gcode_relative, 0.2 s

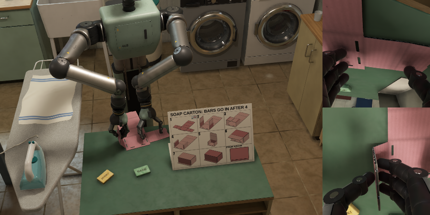R 451 -191 83, 2 -10 -99, -5 99 -11, 2, tips 0 -11 143, 23 10 145, 0 9 145, -23 9 145. L 445 -14 30, 50 1 -87, -6 100 -3, 90, tips 0 54 145, 23 -54 147, 0 -53 147, -23 -53 147. Base. Camera 1971 -324 1561, -73 18 -66, 27 96 -4

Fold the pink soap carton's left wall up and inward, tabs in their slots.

T1 G91 G1 X0.3 Y5.3 Z2.2 A3.1 B0.0 C0.3 S16.1
T1 M100 (thumb) 0.0 -9.4 1.0
T1 M100 (index) 0.0 7.0 0.9
T1 M100 (middle) 0.0 7.0 0.9
T1 M100 (ring) 0.0 7.7 1.1
T2 G91 G1 X0.0 Y0.0 Z0.0 A0.0 B0.0 C0.0 S90.4
T2 M100 (index) 0.0 1.2 -0.2
